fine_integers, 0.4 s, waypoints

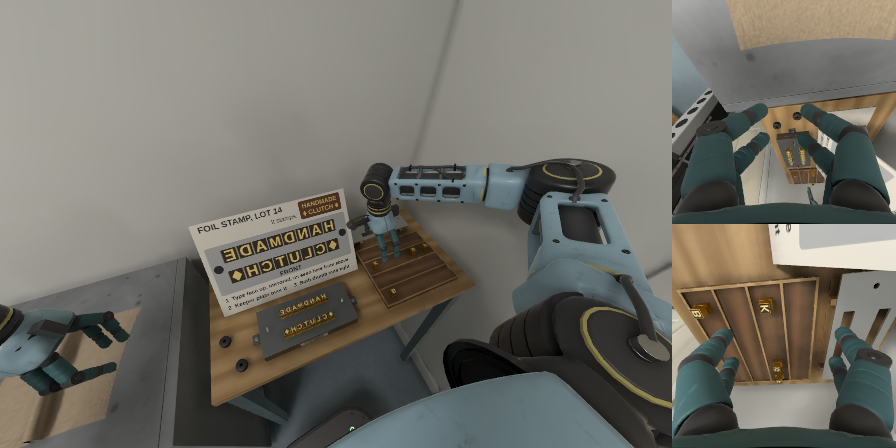R 446 -367 949, -4 -18 -98, 98 -18 -1, 106, tips 18 -61 131, 19 61 131, -19 61 131, -19 -61 131. L 420 264 1019, -8 -28 -96, 96 -27 0, 33, tips 19 25 131, 19 -24 131, -19 -24 131, -19 24 131. Base. Head -28 45. Camera 125 -39 1460, 62 -34 -71, -48 -88 0
44551,-36708,94895,23183,19356,-2305,10599,1830,-6094,13097,1857,6126,13118,-1857,6091,13118,-1857,-6140,13114,42047,26351,101891,23479,17737,-3511,3300,1857,2475,13126,1857,-2446,13121,-1857,-2445,13121,-1857,2409,13116,0,0,0,-4968,7846

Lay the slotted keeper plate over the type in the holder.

55485,-43683,93637,23156,21100,-227,10642,1836,-6025,13100,1857,6162,13107,-1857,6090,13092,-1857,-6104,13088,42046,26360,101885,23478,17731,-3524,3294,1857,2407,13088,1857,-2405,13147,-1857,-2404,13147,-1857,2412,13143,-2,3,1,-4966,7846
